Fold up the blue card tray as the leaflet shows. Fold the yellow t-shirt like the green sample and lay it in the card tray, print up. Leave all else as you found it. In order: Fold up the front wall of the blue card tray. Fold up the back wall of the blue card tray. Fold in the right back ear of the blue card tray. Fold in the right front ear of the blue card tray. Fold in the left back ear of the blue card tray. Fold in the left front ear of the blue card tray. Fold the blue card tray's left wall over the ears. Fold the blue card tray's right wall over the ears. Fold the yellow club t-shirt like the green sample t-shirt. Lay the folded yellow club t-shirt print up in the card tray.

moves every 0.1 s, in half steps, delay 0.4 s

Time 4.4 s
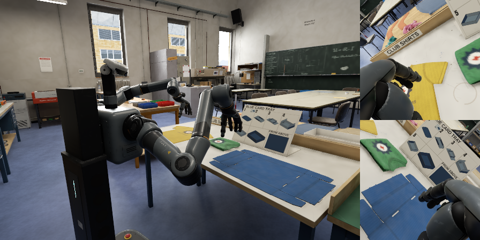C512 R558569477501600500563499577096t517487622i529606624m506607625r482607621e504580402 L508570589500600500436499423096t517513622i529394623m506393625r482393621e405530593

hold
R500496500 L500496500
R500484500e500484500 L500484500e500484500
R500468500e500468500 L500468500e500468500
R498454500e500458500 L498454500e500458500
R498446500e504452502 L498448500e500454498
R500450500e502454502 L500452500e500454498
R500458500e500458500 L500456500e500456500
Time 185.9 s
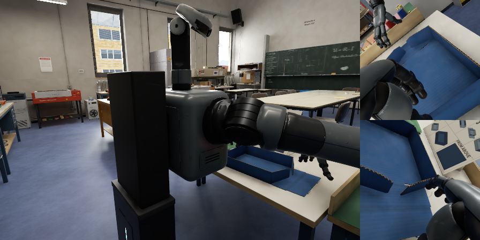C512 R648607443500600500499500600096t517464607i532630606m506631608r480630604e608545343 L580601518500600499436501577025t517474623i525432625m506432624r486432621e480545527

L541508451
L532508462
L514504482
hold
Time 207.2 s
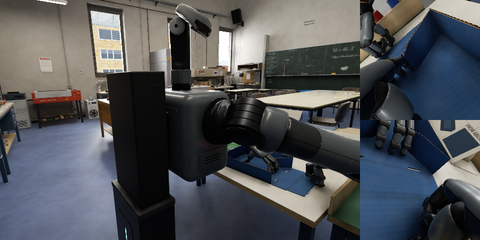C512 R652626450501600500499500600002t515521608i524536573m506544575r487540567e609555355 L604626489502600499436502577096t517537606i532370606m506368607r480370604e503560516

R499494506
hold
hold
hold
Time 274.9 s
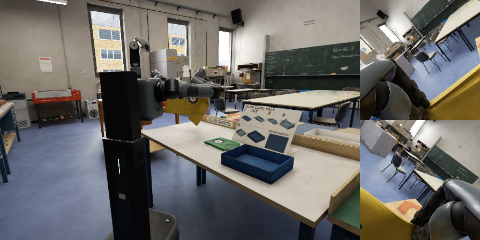C512 R560530687519590538540457581000t514537624i524551625m506554627r487548621e554528567 L473531727520591537457542420000t513463623i524450625m506448625r487452621e395552645

hold
hold
hold
hold
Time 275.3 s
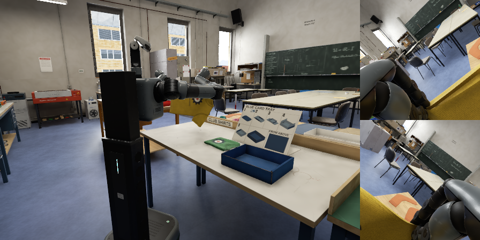C512 R566530681520590538544457579000t514537624i524551625m506554627r487548621e556528558 L481530724521591536454542422000t514463623i524450625m506448625r487452621e402553647

hold
hold
hold
hold
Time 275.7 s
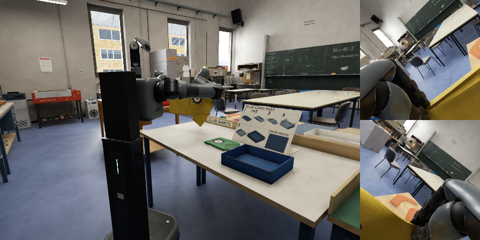C512 R566530682520590537543457579000t514537624i524551625m506554627r487548621e555528559 L480531725521591536454542422000t514463623i524450625m506448625r487452621e401553647

hold
hold
hold
hold
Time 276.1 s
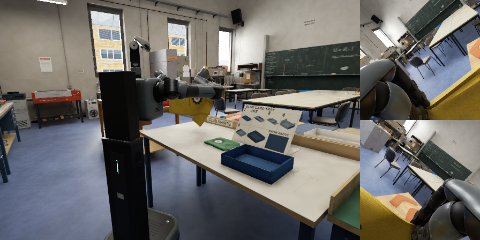C512 R566530682520590537543457579000t514537624i524551625m506554627r487548621e555528559 L480531725521591536454542422000t514463623i524450625m506448625r487452621e401553647

hold
hold
hold
hold
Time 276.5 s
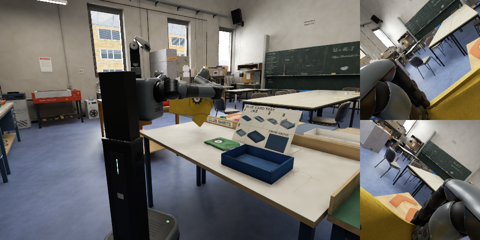C512 R566530682520590537543457579000t514537624i524551625m506554627r487548621e555528559 L480531725521591536454542422000t514463623i524450625m506448625r487452621e401553647

hold
hold
hold
hold
hold
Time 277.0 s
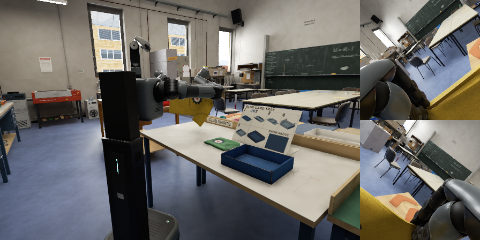C512 R566530682520590537543457579000t514537624i524551625m506554627r487548621e555528559 L480531725521591536454542422000t514463623i524450625m506448625r487452621e401553647

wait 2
R500514502 L500514500
R502528502 L500528502
R502540500 L500538500
R498542496 L498542496
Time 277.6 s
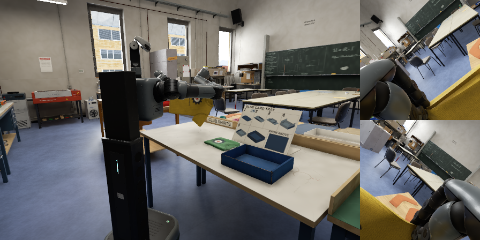C512 R566530682520590537543457579000t514537624i524551625m506554627r487548621e555528559 L480531725521591536454542422000t514463623i524450625m506448625r487452621e401553647

R495544488 L495544488
R490542481 L490544481
R487542471 L485544471
R484542463 L480544464
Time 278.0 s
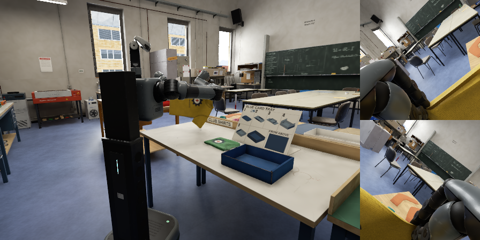C512 R566535682520590537543457579000t514537624i524551625m506554627r487548621e555530558 L481536725521591536454542422000t514463623i524450625m506448625r487452621e401555645

R482540460 L480542462
R482540460e508510457 L480542460
R482542460 L480542462
R482542460 L480542462
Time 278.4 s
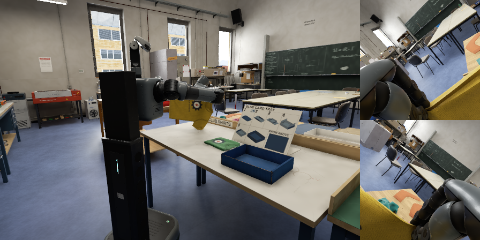C512 R564545678521590537543457579000t514537624i524551625m506554627r487548621e556535554 L479545721521591536454542422000t514463623i524450625m506448625r487452621e397563641

R482542462 L480542462
R482540462 L480542462
R482542460 L482542462
R482542460 L480544460
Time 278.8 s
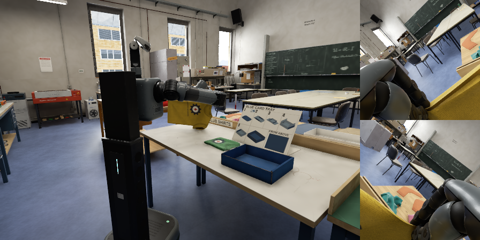C512 R560554670521590538543457579000t514537624i524551625m506554627r487548621e558538545 L474554713521591536454542422000t514463623i524450625m506448625r487452621e390571635

R484542459 L480544460500502500500
R482540462e498506464 L480542462
R482540462e498502466 L480542462
R482542462 L482542462
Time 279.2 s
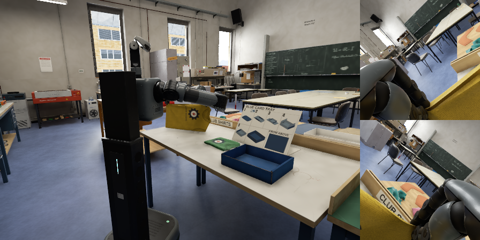C512 R556563662520590537543457580000t514537624i524551625m506554627r487548621e558541536 L470563704521591536454542422000t513463623i524450625m506448625r487452621e384578627

R482544462500502500500 L482542462
R484542461 L480542462
R482542460 L480544462e465512457
R482540460 L480542462
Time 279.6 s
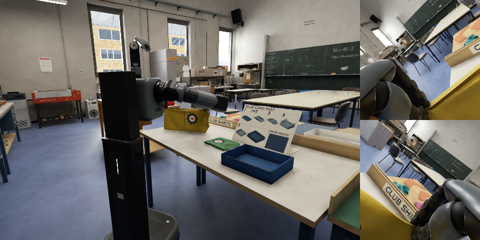C512 R552572653520591537543457580000t514537624i524551625m506554627r487548621e557543529 L466573696522591536454542422000t514463623i524450625m506448625r487452621e377584618

R482542462 L480542462
R482542462 L480544460
R482542462 L480542462
R482542462e491504471 L480542462
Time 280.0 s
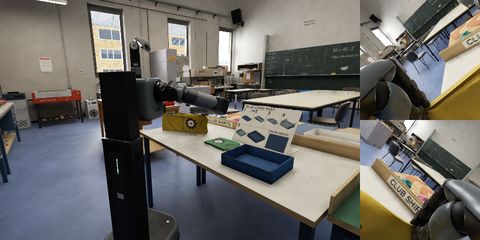C512 R548582645521590537543457579000t514537624i524551625m506554627r487548621e556546521 L462582687522591536454542422000t514463623i524450625m506448625r487452621e371588609

R482542462 L482542462
R482542462 L480544462
R482542462 L480544462
R482540462 L480542460
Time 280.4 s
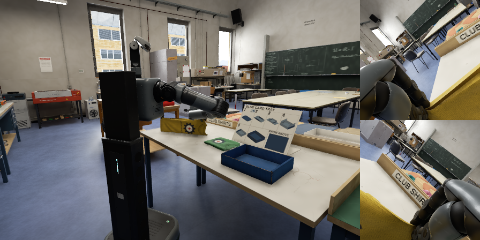C512 R543591636520591537543458580000t514537624i524551625m506554627r487548621e553548514 L458591679522591536454542422000t514463623i524450625m506448625r487452621e365590598

R482542462 L480542460
R482542462 L480542462
R482542462e487506475 L480544462e479492454
R484542461e488506477 L482544462
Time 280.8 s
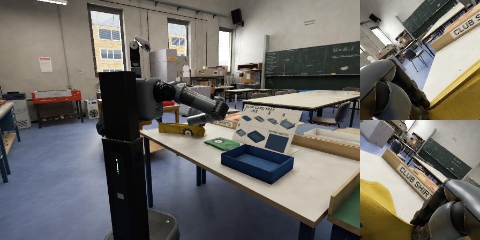C512 R539600628520591537543458580000t514537624i524551625m506554627r487548621e551550508 L454600671522591536454542422000t513463623i524450625m506448625r487452621e359590587

R484542461500502500500e486508477 L482542462
R482540464e486508477 L480540464
R485532469 L483532470
R489520475 L487522475
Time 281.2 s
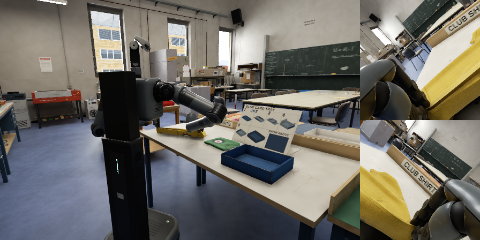C512 R535609620520591537543458580000t514537624i524551625m506554627r487548621e548552502 L449609662522591536454542422000t513463623i524450625m506448625r487452621e355589575

R492512481500500500500 L490514481
R495508486 L493508487
R497506492 L495504492
hold
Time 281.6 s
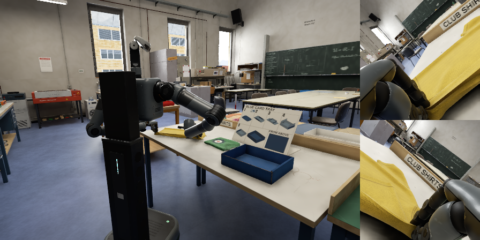C512 R531617612520591537543458580000t514537624i524551625m506554627r487548621e545554498 L446617655522591537454543422000t513463623i524450625m506448625r487452621e352586565

R500500500
hold
R500498498 L498500500
R495498490 L495500494
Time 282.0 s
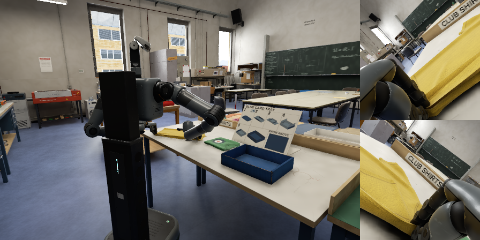C512 R530619609520591537543458580000t514537624i524551625m506554627r487548621e544554496 L444619651522591537454542422000t513463623i524450625m506448625r487452621e352585561

R490500481 L493500489
R490500477 L493500487
R490498477 L493502487
R490500477 L493502487
R490500479 L493500487
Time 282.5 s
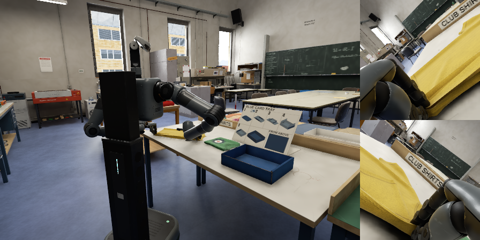C512 R530619609520591537543458580000t514537624i524551625m506554627r487548621e543553495 L444619651522591536454542422000t513463623i524450625m506448625r487452621e351585560

hold
R498500496
hold
hold
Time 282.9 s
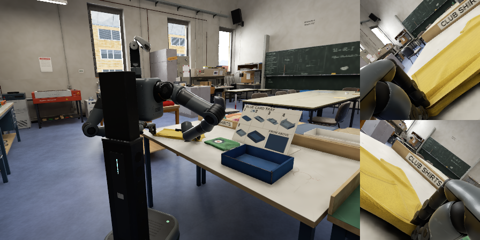C512 R527619603520591537543458580000t514537624i524551625m506554627r487548621e543551492 L442619648522591536454542422000t513463623i524450625m506448625r487452621e350583557

Rt509541478i498476488m500484491 Lt509462480m500513493
Rt506528487i499487494m500493495r499508501 Lt506474488i499512494m500504496r499492501
Rt504501498i501509500m500511498r498521502 Lt504500498i501488501m500487500r498480501
Rt503480500i502522501m500520499r497531501 Lt503520501i502477501m500474501r497472500
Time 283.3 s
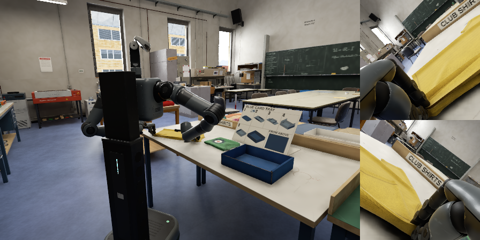C512 R526619602520591537543458580000t514537624i524551625m506554627r487548621e542550491 L442619647522591536454542422000t513463623i524450625m506448625r487452621e350583556

Rt503475500i502526499m500518499r498520499 Lt503525501i503473500m500478500
Rt501477500i502521498m500516499r499508498 Lt501523501i502479499m500485499
Rt500491500i501509499m500507500r500504498 Li501491499m500495499r500495499
R500500500i500502500m500503500 Lt500511500
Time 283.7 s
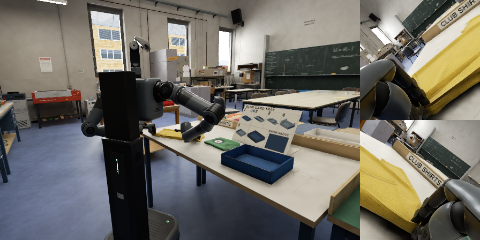C512 R526619602520591537543458580003t515538623i524556625m506560625r486561623e542550491 L442619647522591536454542422003t515462622i524444625m506440625r486439622e350583556

Rr500503500 Lt500510500i500501500
Ri500499500 Lt499511500
hold
R500500500t499499500 L500504498t499511501
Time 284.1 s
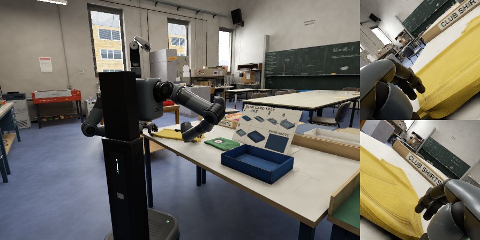C512 R526619602520591537543458580047t517515623i527579624m506579625r485577621e542550491 L442619647522590537454543422043t517480623i527421625m506421625r485422621e350583556

R500498500
L498502498t499510501
R500496500
R500494500t500501500 L498502498
R500494502 L500500498
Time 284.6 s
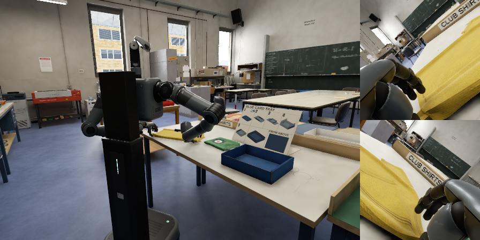C512 R526619602520591537543458580047t517515624i526579625m506578625r485579621e542550491 L442618647522590537454543422046t517484623i526421625m506421625r485422621e350583556

R500494502 L500498500
R500492500e506490503 L500494500
R500488500 L500488500t500503501
R500480500 L500482500t500497501
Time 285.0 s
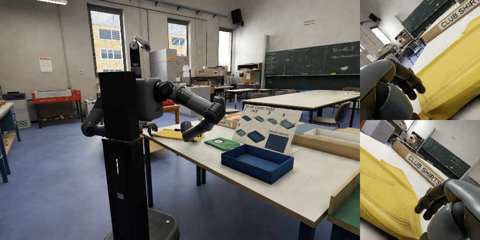C512 R526618602520591537543458580047t516515624i526579625m506578625r485579621e543550491 L442618647522591536454542422050t517487623i526421625m506421625r485422621e350582556

R500468502 L500470502t501493500
R503458506 L503458506
R504456520498500500500 L510454517498500502500t500496499
R504460534494500503500 L515458529494500503500e502518562
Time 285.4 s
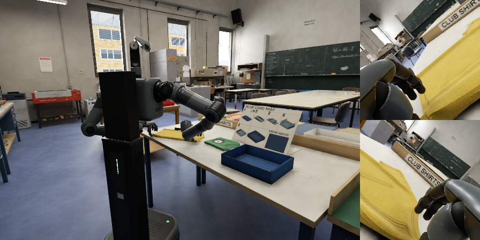C512 R526616602520591537543458580047t517515624i526579625m506578625r485579621e544548491 L442616647522591536454542422055t516493624i526422625m506421625r485422621e349582556

R504462542494500505500 L518462536494500505500t500499500
R505464546494500503500 L516464539494500505500
R510476557492498503500e519516548 L518474540492500505500
R515488571490498505500e519528562 L521488544490498505500
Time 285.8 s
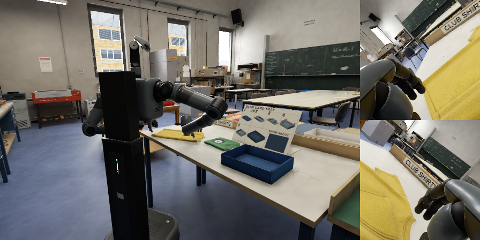C512 R527609603520591536543458580047t517515624i526579625m506578625r485579621e546544492 L442609649521591536454542422048t517486624i526422625m506421625r485422621e348583561

R521496582490498505500e515534571 L523496550490496505500
R519498584490498505500 L524496552490496505500
R519496583490498505500 L523494550490496505500
R518494581490498505500 L523494548490496505500
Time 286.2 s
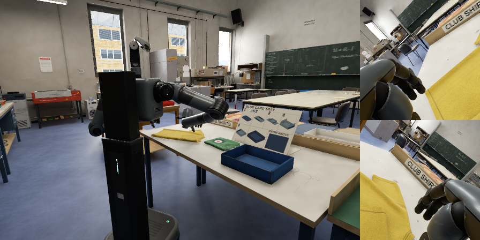C512 R529601616517593531544464582047t517515624i526579625m506578625r485579621e549546500 L447601658518594531453535419047t517485624i526422625m506421625r485421621e352587576

R518494581490498505500 L523494546492496505500
R519494583490498505500e504506580 L523494548492498505500
R519494583490498505500 L521494548490498505500
R519494583492498505500 L523494548490496505500
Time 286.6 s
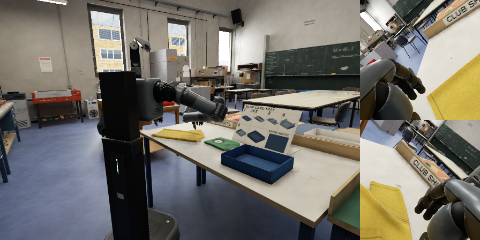C512 R533601634513596524545473585047t517515624i526579625m506578625r485579621e552553516 L452601668513596524454527416047t517485624i526422625m506421625r485421621e361591589

R518496581492498505500 L523494548490496505500
R518496575492498505500 L521494546492496505500
R511496547 L513496527496498502500
hold
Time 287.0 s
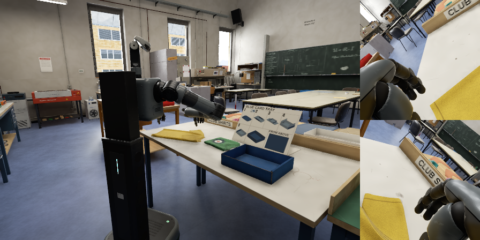C512 R537600651509598517545481587047t517515624i526579625m506578625r485579621e552555534 L457600678509598517454519413047t517485624i526422625m506421625r485421621e370591601

R502498498500500500500 L498498498
R500498496
hold
hold
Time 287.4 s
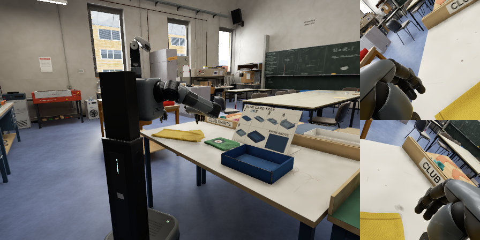C512 R540599664506599512544486589047t517515624i526579625m506578625r485579621e550555548 L460599686506599512456514411047t517485624i526422625m506421625r485421621e378589610

hold
L498500500
R500498498
hold
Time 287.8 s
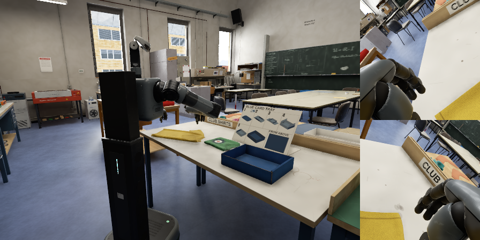C512 R541599664506599512544486589047t517515624i526579625m506578625r485579621e550555548 L460599685506599513456514411047t517485624i526422625m506421625r485421621e378589610

hold
hold
R500518520496500502500 L505518510496500502500
R498536542492500503500 L510536519490500505500
R497544553490500505500 L515544525488500505500
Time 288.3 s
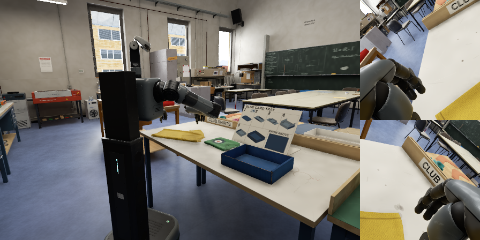C512 R540599664506599512544486589047t517515624i526579625m506578625r485579621e550555548 L460599686506599513456514411047t517485624i526422625m506421625r485421621e378589610

R499544552490500505500 L513542527490500503500
R499542550490500505500e472500559 L512540523492500503500e514490521
R497540545492500505500e472498557 L512538519492500505500
R499534530494500503500 L507536513494500503500
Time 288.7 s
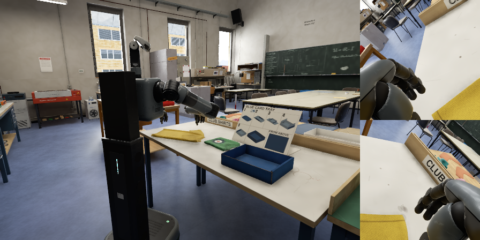C512 R540604669505600509544490589047t517515624i526579625m506578625r485579621e548557553 L461604688504600508455509411047t517485624i526422625m506421625r485421621e379588611

R501532514 L505532508496500500500
R502526504498500500500 L502526504498500500500
R502526500 L502524502
R502520502 L502518502500500502500
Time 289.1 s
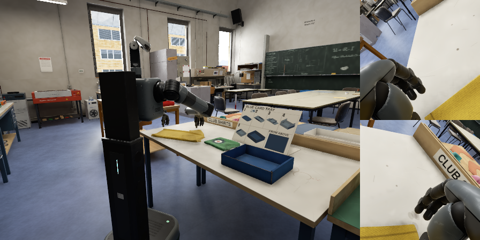C512 R540613679501600502545498589047t517515624i526579625m506578625r485579621e542557566 L464613693501600502455502411047t517485624i526422625m506421625r485421621e383586616

R500516502 L500514502
R500510500 L500510502500500500500
R500508498 L498510500
R500508498 L498508498
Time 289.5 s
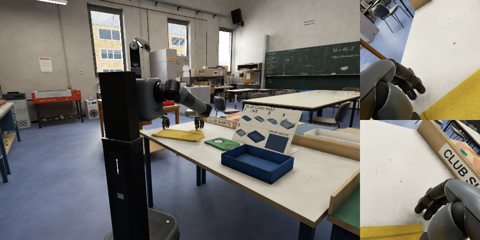C512 R541619680500600500545500589047t517515624i526579625m506578625r485579621e539558569 L465619693500600500455500411047t517485624i526422625m506421625r485422621e384587616

R500508500 L500508498
R500506500 L500506500
hold
Rt501499500
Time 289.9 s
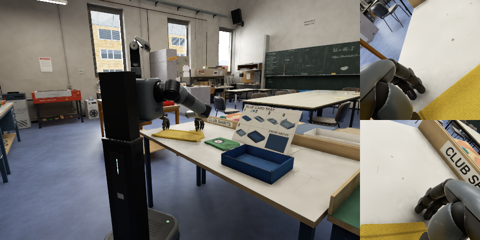C512 R541621680500600500545500589046t517515624i526579625m506578625r485579621e538559569 L465621694500600500455500411047t517485624i526422625m506421625r485421621e385587615

hold
Rt501502500i500497500m500497500r500497500 Lt500497500i500503500m500503500r500502500
Rt500505500i500495500m500495500r500495500 L500506500t500495500i500505500m500505500r500505500
R500506500m500495500r500495500 L500508500i500505500m500505500
Ri500495500m500495500r500495500 Lt500495500i500505500m500505500r500505500
Rt501504500i500495500m500495500r500495500 Li500505500m500505500r500505500
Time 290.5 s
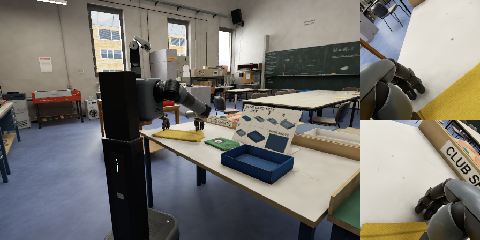C512 R541621680500600500545500589046t516515623i526578625m506578625r485579621e538560569 L465622694500600500455500411047t517485624i526422625m506421625r485422621e385587615

Rt501505500i500495500m500495500r500495500 Lt501495500i500505500m500505500r500505500
Ri500495500m500495500r500495500 Lt501495500i499505500m500505500r500504500
Rt501505500i500495500m500495500r500495500 Lt501494500i499505500m500505500r500504500
Rt500506500i500495500m500495500r500495500 Lt501494500i499505500m500505500r500504500
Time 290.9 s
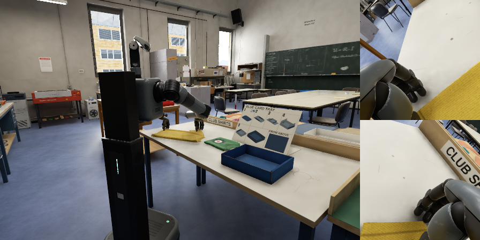C512 R541621680500600500545500589038t516518624i526572625m506572625r485573621e538560569 L465622693500600500455500411038t516482624i526428625m506428625r485427621e385587615

Ri500495500m500495500r500495500 Lt501493500i499506500m500506500r500504500
Rt500506500i500495500m500495500r500495500 Lt501492500i499506500m500506500r500504500
Rt501507500i500495500m500495500r500495500 Lt500492500i499506500m500506500r500504500
Rt501507500i500495500m500495500r500495500 Lt500492500i499506500m500506500r500504500
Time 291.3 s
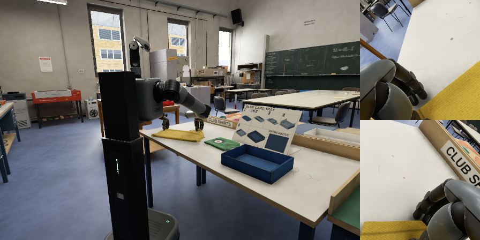C512 R541621680500600500545500589029t516520624i525566625m506566625r486566621e538560569 L465622693500600500455500411030t516480624i525434625m506434625r486433621e385587615

Rt501508500i500495500m500495500r500495500 Lt500491499i499506499m500506499r500504500
Rt500508499i500495500m500495500r500494500 Lt501491499i499506499m500506499r500504500
Rt500508499i499495500m500495500r501494500 Lt501491499i499506500m500505500r500505500
Rt500508499i499494500m500495500r501494500 Lm500505500r500505500
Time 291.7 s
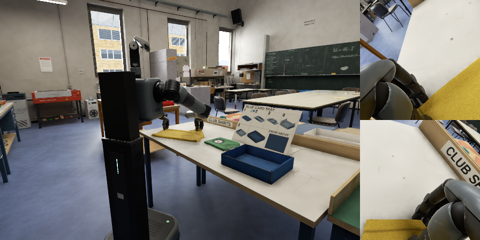C512 R541621680500600500545500589018t516525624i525560625m506560625r486560621e538560569 L465621693500600500455500411017t516475624i525441625m506441625r486438621e385587615

R502508502i499494500m500494500r501494500 Lt501493500i500505499m500505500r500505500
Rt501506500i499494499m500494500 Lt501497499i500502499m500501499r501506500
Rt501503499i500497499m500499499 Lt502482494i499510496m500505497r501507500
Rt502518494i499490496m500495497 Lt504468486i498518492m500509495
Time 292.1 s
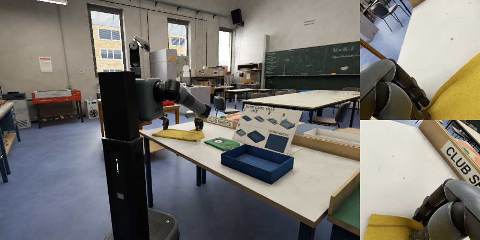C512 R541621680500600500545500589005t516532624i524554625m506554625r487553621e538560569 L465622693500600500455500411003t516467624i524448625m506448625r487443621e385587615

Rt505532486i498482491m500490494 Lt506460479i498524488m500512494
Rt506541479i498476487m500487493
Lt507460479m500511494
Li498524487
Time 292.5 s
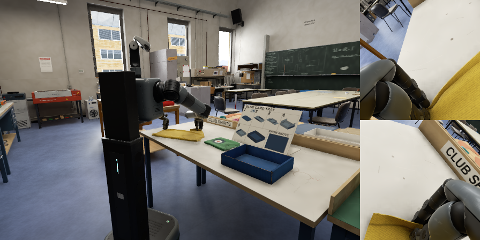C512 R541621680500600500545500589000t516534624i524550625m506550625r487548621e538560569 L465622693500600500455500411000t516465624i524450625m506450624r487451621e385587615

Lm500512494
R502500500 L498504502t507460479
R502488500 L498498500
R502476500 L498494500
R500468498 L498492498
R497468492 L498488498
